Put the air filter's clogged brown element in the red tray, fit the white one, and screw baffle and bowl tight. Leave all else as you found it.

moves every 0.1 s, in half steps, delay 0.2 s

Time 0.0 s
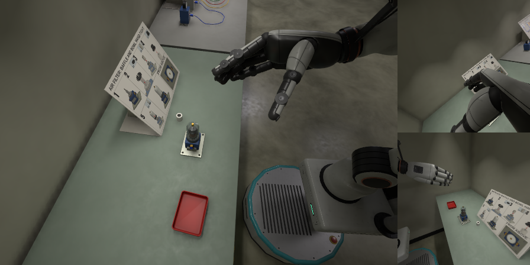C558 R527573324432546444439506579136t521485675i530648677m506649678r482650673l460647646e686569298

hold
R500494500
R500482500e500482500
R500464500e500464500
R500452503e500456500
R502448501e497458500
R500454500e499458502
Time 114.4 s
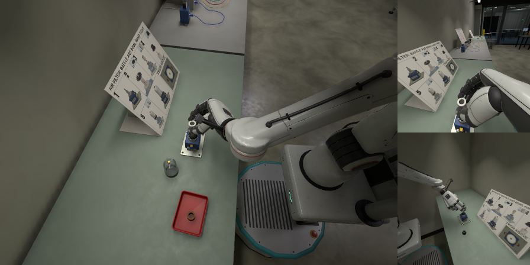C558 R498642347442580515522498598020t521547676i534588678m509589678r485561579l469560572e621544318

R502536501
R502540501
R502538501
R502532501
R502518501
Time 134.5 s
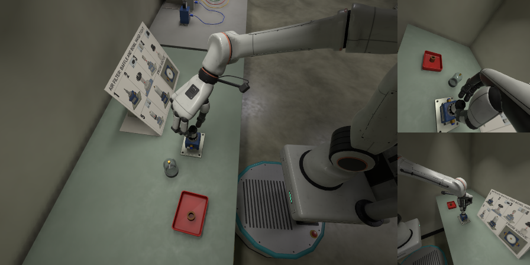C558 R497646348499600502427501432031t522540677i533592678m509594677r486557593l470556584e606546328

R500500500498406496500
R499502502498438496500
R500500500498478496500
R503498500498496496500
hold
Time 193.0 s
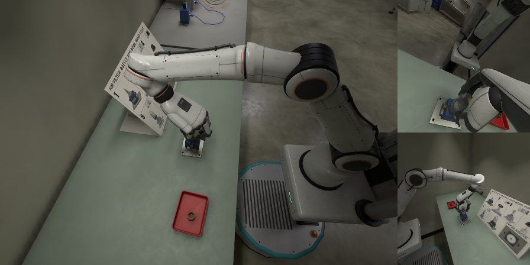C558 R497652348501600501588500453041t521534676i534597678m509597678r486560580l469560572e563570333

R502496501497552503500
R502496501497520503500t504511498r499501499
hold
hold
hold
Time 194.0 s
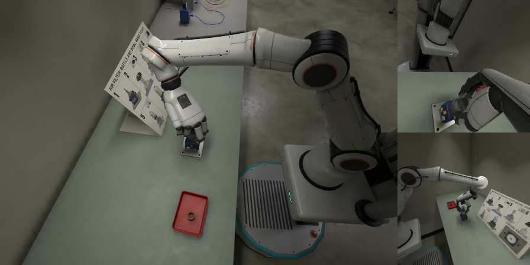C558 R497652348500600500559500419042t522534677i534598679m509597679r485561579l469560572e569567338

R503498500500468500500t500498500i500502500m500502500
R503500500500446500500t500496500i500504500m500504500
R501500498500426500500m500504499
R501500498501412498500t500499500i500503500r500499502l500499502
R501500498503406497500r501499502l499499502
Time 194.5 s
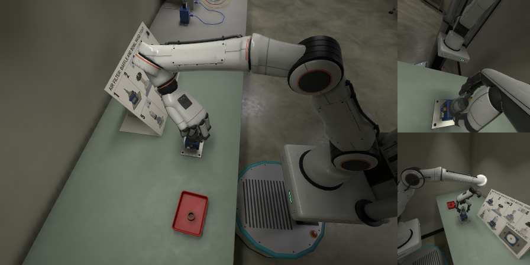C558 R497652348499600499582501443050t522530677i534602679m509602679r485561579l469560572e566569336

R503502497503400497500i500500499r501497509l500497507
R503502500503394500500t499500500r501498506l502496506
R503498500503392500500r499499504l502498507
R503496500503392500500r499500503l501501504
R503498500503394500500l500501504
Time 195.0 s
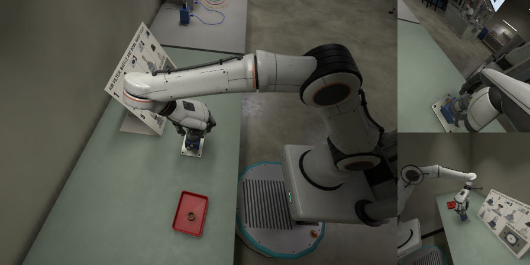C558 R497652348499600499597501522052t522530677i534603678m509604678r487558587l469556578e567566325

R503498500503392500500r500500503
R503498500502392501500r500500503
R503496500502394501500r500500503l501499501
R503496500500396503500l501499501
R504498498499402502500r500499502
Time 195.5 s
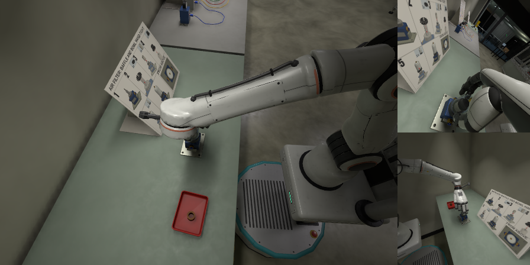C558 R497652348501600499521500598052t521529677i534603678m509604678r486558592l469556584e588552318

R506498499499402502500
R503498500499404504500r500500501
R503498500499416504500
R503498500497434503500
R503498500497446503500
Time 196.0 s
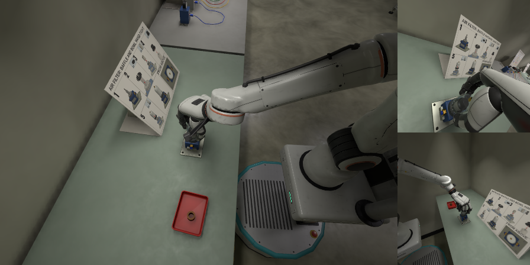C558 R497652348502600500435501576053t521529677i534603678m509604678r486557594l470555585e613544319

R502498501497454503500
R502496501497462503500
R500496500497464503500
R500498500497468503500
R502500501497470503500
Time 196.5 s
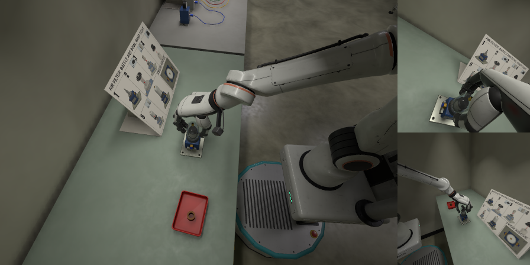C558 R497652348501600501407501538053t521529677i534603678m509604678r486557594l470555585e620544320

R502500501496470502500
R500498500497468500500
R500498500497466500500
R500498500499462502500
R500498500497458503500
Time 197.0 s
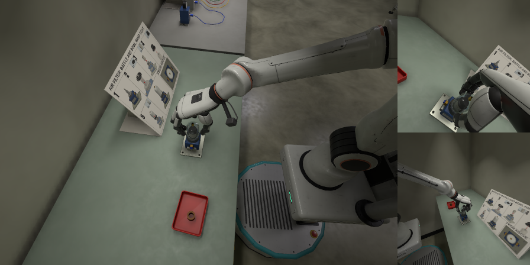C558 R497652348501600501400501508053t521529677i534603678m509604678r486557594l470555585e619544321

R500498500496454502500
R500498500497450500500
R500498500497442500500
R500498500497434500500
R499500502496452499500
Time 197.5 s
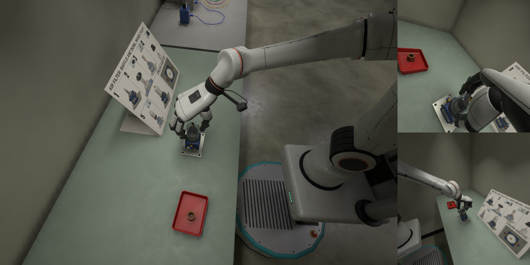C558 R497652348500600502407501464053t521529677i534603678m509604678r486557594l470555585e613544324

hold
hold
hold
R503498500499502502500t500505500i499496500m500496500
R503498500500504500500t500511500i499491500m500490500
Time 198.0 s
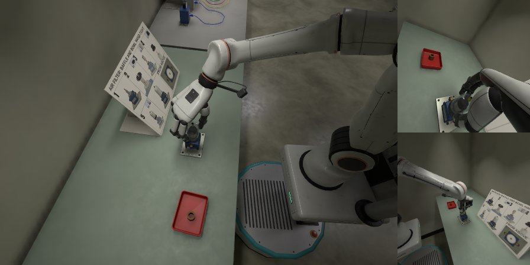C558 R497652348500600500420500440053t521529677i534603678m509604678r486557594l470555585e605547329

R503498500500506500500t500511500i500489500m500489500
R501498498500508500500t500502499i500502500m500501500r500500499
R503500500500518500500t501506498i500502500m500502499r500500497l500501497
R503500500500530500500t502511497i499500499m500499498r500500496l501500496
R501498498500544500500t502510498i499497499r500500496l501501496
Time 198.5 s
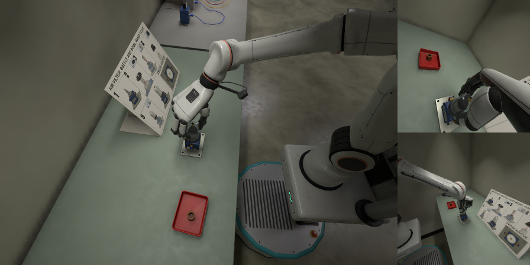C558 R497652348500600500416500445044t520533677i534598678m509598678r486557594l470555585e606546328

R500498497502556501500t502511498i499494499m500494499r500500496l501501496
R501498498502558501500r500500496
R501498498503552500500r500501496l501501497
R501498498503544500500r500501496l500501497
R501498498503540500500r500501496l500501497
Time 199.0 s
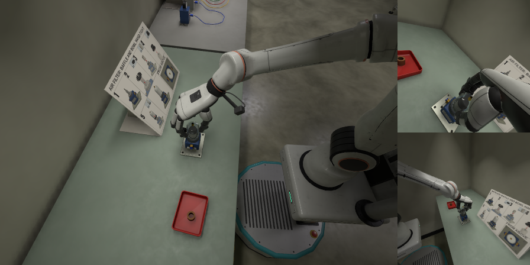C558 R497652348501600499401500487041t520535676i533598678m509598678r486557587l470557578e615544323

R501498498503536500500r500501496l500501497
R501500498503534500500
R502500501502532501500r499502498l500501498
R502498501502530501500
R500500500503532500500
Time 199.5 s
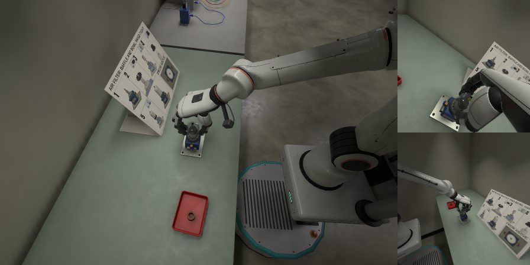C558 R497652348500600499403500523041t520535676i533598678m509598678r486558581l469559574e620544320

R500500500501534498500t501511498r500502498l500500499
R502500501501538498500
R502500501501544498500
R502500501503552497500
R500498503504562498500
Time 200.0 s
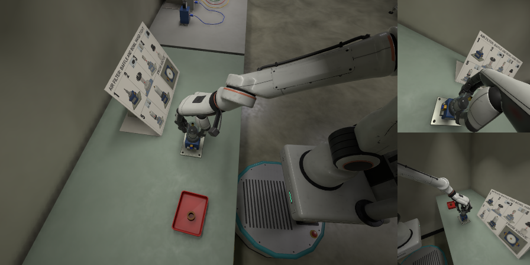C558 R497652348500600499413500550041t521535676i533598678m509598678r486561579l469559572e621544319

R500498503504572498500
R500498503501584498500
R500498503501592498500
R500498503503596497500
R499498502501600496500
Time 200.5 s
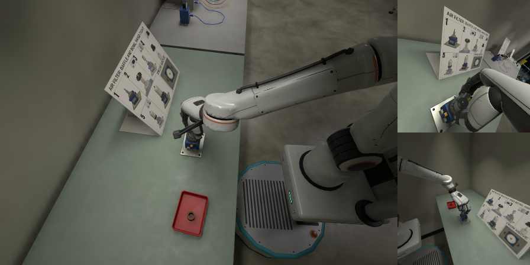C558 R497652348499600499468501595041t521534677i533598678m509597678r486561579l468559572e610545319

R500498503501604496500
R500498503500606497500
R500498503500606497500i500497499m500497498
R500498503500608497500
R502498501497606497500
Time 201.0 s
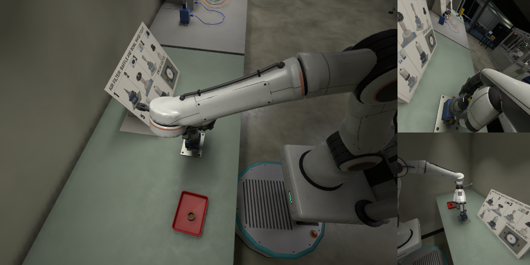C558 R497652348499600501561500579041t519534677i533597678m509597678r486561579l468559572e583554318

R502498501496606499500
R503498503497608500500
R502498501497606500500
R502498501497600500500
R503496503497590500500
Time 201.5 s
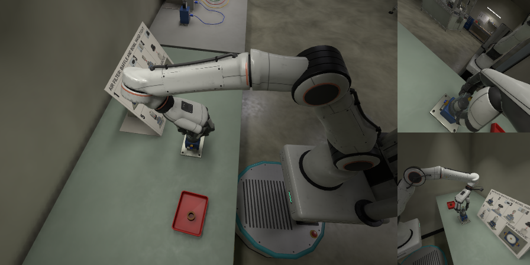C558 R497652348500600502599500489041t519535677i534598678m509598677r486561579l468559572e564568327

R503496503496586502500
R504496501496580502500
R503496500497554503500
R503496500496522505500
Rt504511498m499496499
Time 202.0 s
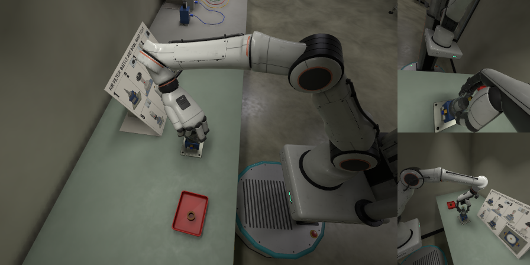C558 R497652348502600502565500424041t519535676i534598678m509598677r486561579l468559572e567568338

hold
Rt504510498
R503496500499498502500t501504500i500499500m500499500
R503496500499496502500t499500500i500501500m501500500
R501496498499494502500t499499500i500501500m501501500
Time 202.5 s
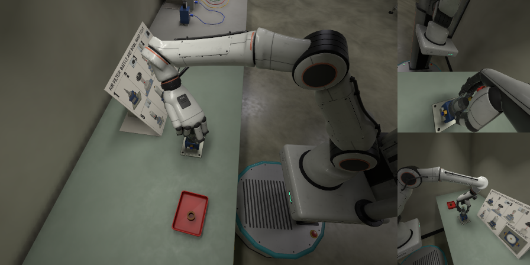C558 R497652348500600501557500418041t520535677i534598678m508598677r486561579l468559572e569567339

R501498498499492502500t500499500i500502500m501502500
R501498498500484500500t500498500i500503500m500503500
R501498498500472500500t500497500i500503500m500504500
R500500500500450500500i500501500m500501500
R502500501500430500500t500498500i500501500m500501500r500499502l500499502
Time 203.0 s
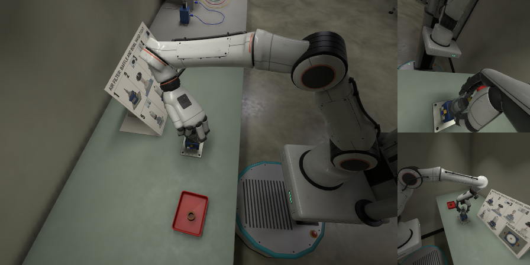C558 R497652348500600500565500424048t519532677i534601678m509601678r486561579l468559572e568567338

R501500498500414500500t501499500r500495505l502496504
R503500497501404498500r500499507l501499506
R503500497503400497500t502500500r500499505l501499504
R503500500501396498500r500502506l500501505
R503498500501394498500r500501505l500500504
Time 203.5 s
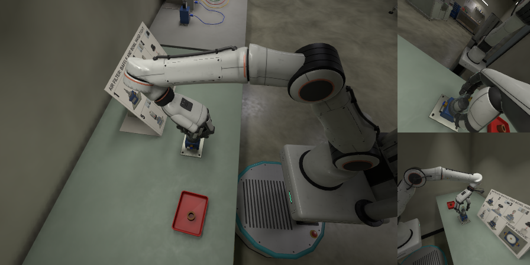C558 R497652348499600499599501489051t520530677i534602678m509603678r486558585l469557577e564569331

R503498500503392500500l500500504
R503498500503392500500r500499502
R503498503503394500500r500499502l501499502
R502496501502392501500
R503496500500394500500r500499502l501499501
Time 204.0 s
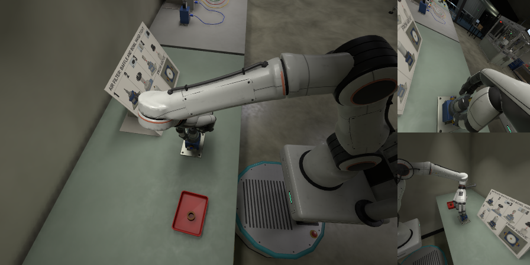C558 R497652348500600499562500579051t521530677i534603678m509603678r486559591l469557583e577558319

R504498498500396500500
R503498500500400503500r500499501
R503498500499404504500
R506498499497404503500
R506498499497412503500
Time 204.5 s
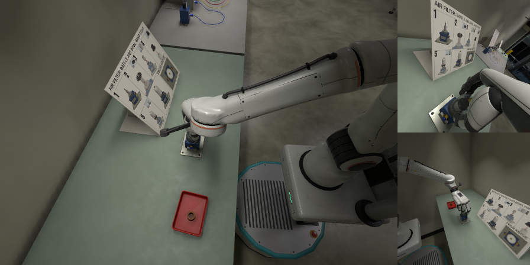C558 R497652348502600500478500597051t521530677i534603678m509603678r486558594l470555584e603546318

R503496500499430504500
R502496501499444504500
R502496501497452503500
R502498501497460503500
R502498501497464503500
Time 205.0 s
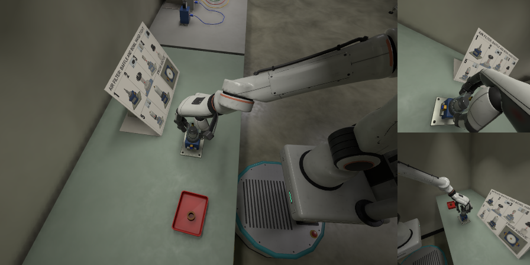C558 R497652348502600501415501552051t521530677i534603678m509603678r486557594l470555584e619544320

R502498501497466503500
R502498501499468502500
R502498501499470502500
R499498502497468500500
R499498502497466500500
